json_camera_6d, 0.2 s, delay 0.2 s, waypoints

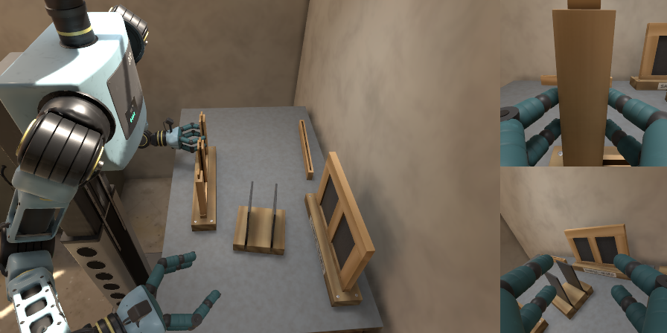R -91 199 534, 75 -34 57, 58 76 -30, 59, tips 19 -38 131, 19 38 131, -19 38 131, -19 -38 131. L -179 -111 1155, 100 -4 8, 8 72 -69, 37, tips 18 26 130, 19 -28 131, -19 -27 131, -19 26 130. Base. Camera 880, 3 -70 -71
{"right": {"position": [-0.091, 0.199, 0.534], "rotation": [0.330, -0.554, -0.764, 0.577, 0.759, -0.301], "gripper": 0.059, "thumb": [0.019, -0.038, 0.131], "index": [0.019, 0.038, 0.131], "middle": [-0.019, 0.038, 0.131], "ring": [-0.019, -0.038, 0.131]}, "left": {"position": [-0.179, -0.111, 1.155], "rotation": [0.032, -0.695, -0.718, 0.085, 0.718, -0.691], "gripper": 0.037, "thumb": [0.018, 0.026, 0.130], "index": [0.019, -0.028, 0.131], "middle": [-0.019, -0.027, 0.131], "ring": [-0.019, 0.026, 0.130]}, "base": [0.000, 0.000, 0.000]}

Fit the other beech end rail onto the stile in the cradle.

{"right": {"position": [-0.090, 0.199, 0.534], "rotation": [0.331, -0.554, -0.764, 0.576, 0.760, -0.301], "gripper": 0.059, "thumb": [0.019, -0.038, 0.131], "index": [0.019, 0.038, 0.131], "middle": [-0.019, 0.038, 0.131], "ring": [-0.019, -0.038, 0.131]}, "left": {"position": [-0.179, -0.110, 1.156], "rotation": [0.035, -0.703, -0.711, 0.084, 0.711, -0.698], "gripper": 0.052, "thumb": [0.018, 0.034, 0.130], "index": [0.019, -0.035, 0.130], "middle": [-0.019, -0.035, 0.131], "ring": [-0.019, 0.035, 0.131]}, "base": [0.000, -0.001, 0.000]}
